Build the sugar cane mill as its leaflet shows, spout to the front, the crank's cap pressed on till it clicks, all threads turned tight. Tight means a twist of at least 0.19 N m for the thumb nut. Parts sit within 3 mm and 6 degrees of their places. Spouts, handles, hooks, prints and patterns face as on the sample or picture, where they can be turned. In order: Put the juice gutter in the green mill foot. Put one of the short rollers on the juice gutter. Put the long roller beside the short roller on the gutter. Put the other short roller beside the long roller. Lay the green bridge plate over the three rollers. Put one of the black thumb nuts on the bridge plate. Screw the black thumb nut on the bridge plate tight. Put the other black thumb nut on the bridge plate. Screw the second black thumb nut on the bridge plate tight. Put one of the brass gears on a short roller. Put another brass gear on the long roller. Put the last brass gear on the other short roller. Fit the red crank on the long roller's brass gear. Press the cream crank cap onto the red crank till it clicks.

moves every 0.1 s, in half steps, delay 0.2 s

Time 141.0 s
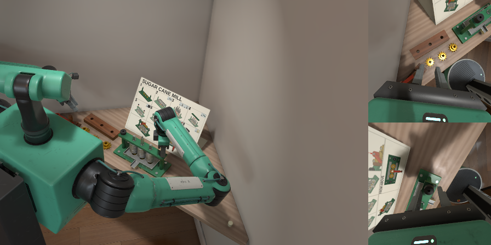C545 R508824525501600499502499400041e552775445 L401818582540591509522499402029e297738544

R571472429501494484500 L521482483500498500500
R574480425501492484500 L541498472500496500500
R572484425501492484500 L560520463500494500519
R572488425501494484500 L568536457500492500500
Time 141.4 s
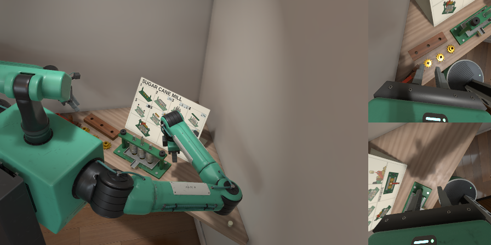C545 R522817511512599501507500400041e560769432 L405816580540591509523499403029e297738545

R574490427501494484500 L570544455502492500500
R574490427501494482500e520462413 L568548453502494500500
R572492425501494482500 L566552455500494500500
R572494425503492484500 L562556459500494500500e572542533
